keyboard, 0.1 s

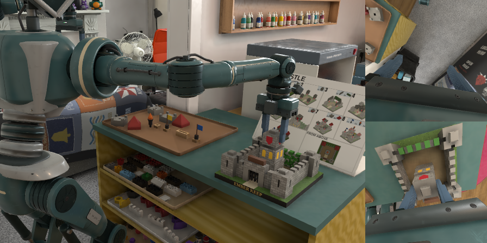R 278 383 979, 0 100 -1, 73 -1 -69, 46. L -493 219 1604, 0 100 0, -93 0 38, 110. Base. Camera 1322, 1 33 94, 100 -2 0

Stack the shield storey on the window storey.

R> f2 x6
